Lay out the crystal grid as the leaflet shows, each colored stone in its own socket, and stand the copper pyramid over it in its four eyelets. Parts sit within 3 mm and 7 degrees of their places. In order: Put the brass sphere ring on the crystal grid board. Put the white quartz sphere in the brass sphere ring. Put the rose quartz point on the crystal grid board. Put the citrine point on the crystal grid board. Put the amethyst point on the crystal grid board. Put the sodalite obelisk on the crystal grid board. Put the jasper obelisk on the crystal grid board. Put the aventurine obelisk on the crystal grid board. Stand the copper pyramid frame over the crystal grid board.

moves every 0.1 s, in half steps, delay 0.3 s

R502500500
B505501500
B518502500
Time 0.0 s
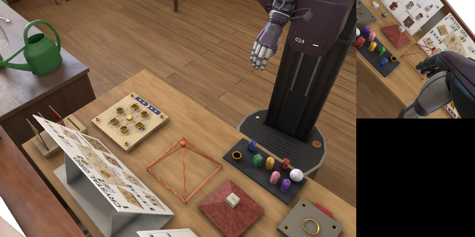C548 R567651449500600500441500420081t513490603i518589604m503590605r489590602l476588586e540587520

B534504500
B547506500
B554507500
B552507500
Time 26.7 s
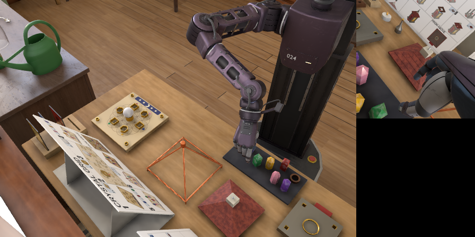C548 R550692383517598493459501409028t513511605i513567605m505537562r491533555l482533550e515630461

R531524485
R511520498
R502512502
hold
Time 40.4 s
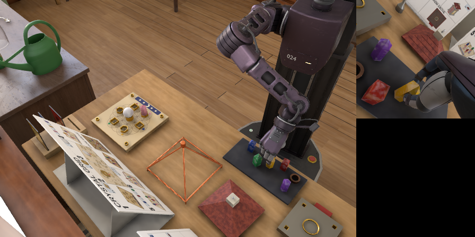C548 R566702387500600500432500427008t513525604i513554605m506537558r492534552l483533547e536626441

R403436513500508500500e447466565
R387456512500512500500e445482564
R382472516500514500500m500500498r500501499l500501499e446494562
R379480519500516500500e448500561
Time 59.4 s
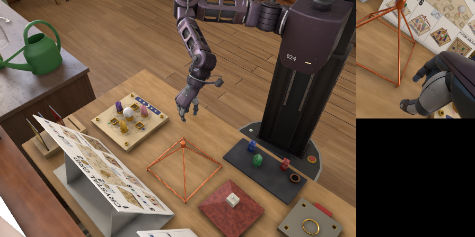C548 R501693427508599492422501438022t513515605i513563606m505536562r492533556l483533550e501634509

R614500455495480495500e511494419
R612500455495482495500e515498415
R610502457494484497500e525502409
R602504459496488497500
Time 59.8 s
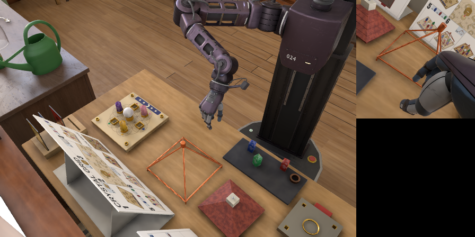C548 R522693419512599490431501428022t513515605i513563606m505536562r492533556l483533550e502632496

R589510465498492498500
R563518476
R534524487498498500500
R513522496
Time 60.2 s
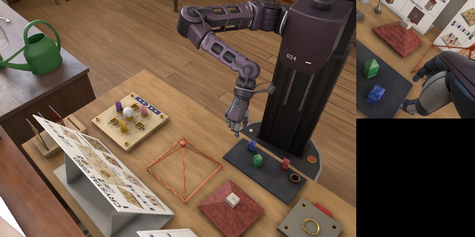C548 R546693409516598488440500420022t513515605i513563606m505536562r492533556l483533550e506632478

hold
hold
hold
R502508500
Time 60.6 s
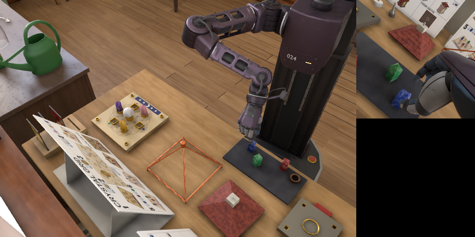C548 R555697405516598488442500419022t513515605i513563606m505536562r492533556l483533550e509636470

R500520500
R500532500502500498500e501514496
R502536500
R502530500500500500500
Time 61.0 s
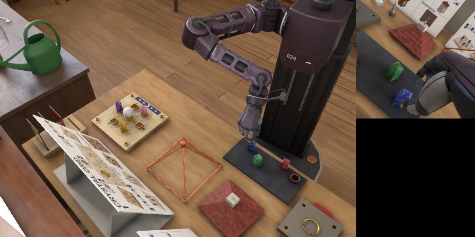C548 R554699405516598487442499419022t513515605i513563606m505536562r492533556l483533550e509636469

R502522502
hold
R502502500
hold
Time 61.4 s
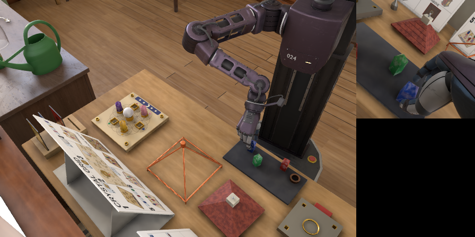C548 R554705405517598488442501419022t513515605i513563606m505536562r492533556l483533550e509640469

hold
R502500500t500505500i500494500
hold
Rt499505500i500494500
Rt499505500i500494500
Rt499505500i500494500
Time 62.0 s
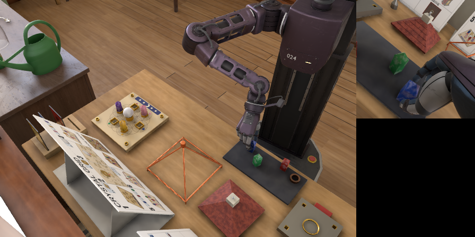C548 R554706405517598488442500419021t513516605i513562606m505536562r492533556l483533550e509641469

Rt500505500i500493500
Rt500505500i500493500
Rt501503499i501495499
Rt501509497i502490496m500500498r500500498l500500499
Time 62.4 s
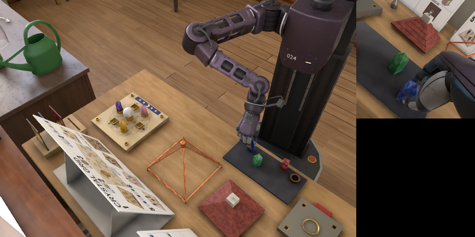C548 R554706405517598488442500419010t512523605i513555606m505536562r492533556l483533550e509641469

Rt502515495i503485494m500500497l500500498
R502490500t501517495r500500497
R500474500i502485495m500500497l500500498
R481456505m500500497r500500498l500500498
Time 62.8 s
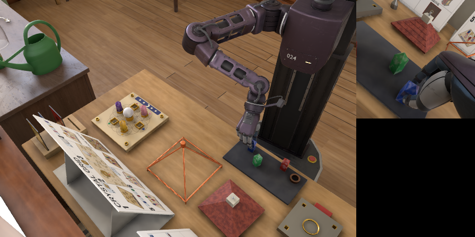C548 R554706405517598488442500419009t512523605i513552606m505536562r492533556l483533550e509641469

R451446514t502516495r500500498
R421452524500502500500m500500497r500500498l500500498e471462582
R404470529500504500500e471474593
R396486532500506500500m500500497r500500498l500501498e474488597
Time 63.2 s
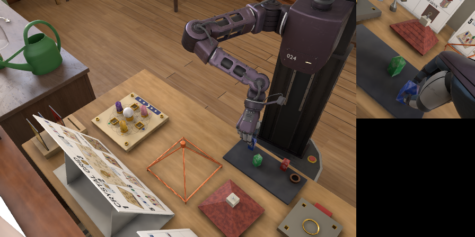C548 R554703405517598488442500419007t512524604i513552606m505537559r492533553l482533547e508638470

R392494531500506500500e481498592
R390496531500506500500
R391498533m500501499r500501498l500501498
R391498533502504502500
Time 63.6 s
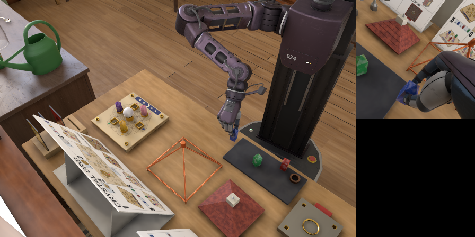C548 R538696410517598488440500420007t512525604i513552606m506537555r492533551l482533545e503633487

R392498531502506502500
R392496531500508502500e502500553
R392498531m500500499r499501499
R391496533500506500500
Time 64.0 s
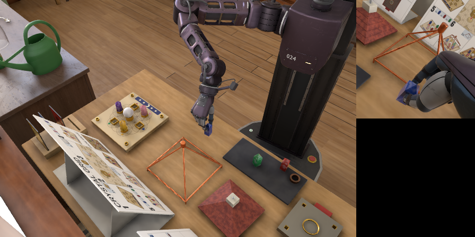C548 R514695417517598487438500422007t512525604i513552606m506537553r492534548l482535543e501634504

R392498531500506500500
R392498531500506502500
R392498531500504502500
R392496531500504502500e500502500
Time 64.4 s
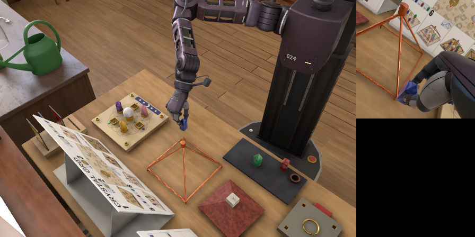C548 R492695424516598487434500424007t512525604i513552606m506538553r491535547l482535543e501635513

R394498532500504502500
R402502529500504502500
R417510525
R443516517
